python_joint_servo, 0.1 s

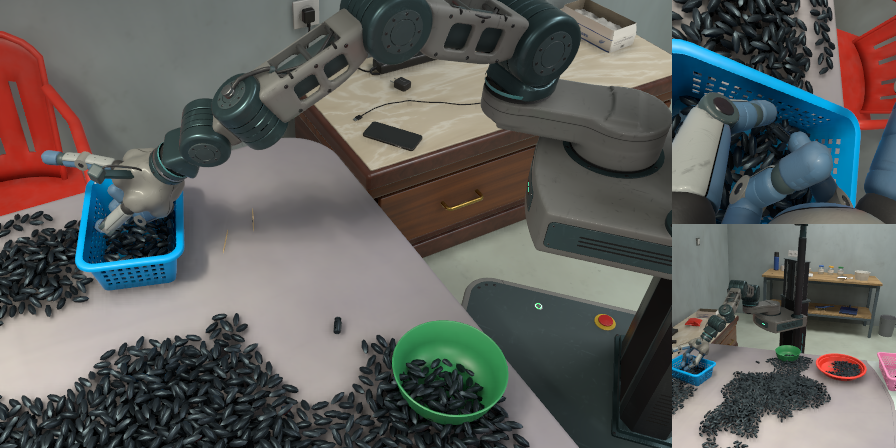R joints 1 -45 64 61 27 15 111, 794 338 777, 71 7 -71, 10 -100 0, 22, tips 0 -23 159, 124 0 138, 0 19 157, 24 0 99. Torso joints 494. Camera 207 971 1488, 23 -69 -68, -95 -32 0
arm.servo_j([0.017, -0.783, 1.109, 1.068, 0.472, 0.266, 1.944])
arm.gripper.move(0.022)
arm.move_thumb(0.000, -0.023, 0.159)
arm.move_index(0.124, 0.000, 0.138)
arm.move_middle(0.000, 0.019, 0.157)
arm.move_ring(0.024, 0.000, 0.099)
torso.move(0.494)

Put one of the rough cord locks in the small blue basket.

arm.servo_j([-0.051, -0.668, 1.164, 0.962, 0.407, 0.401, 1.911])
arm.gripper.move(0.008)
arm.move_thumb(0.000, -0.019, 0.158)
arm.move_middle(0.000, 0.014, 0.155)
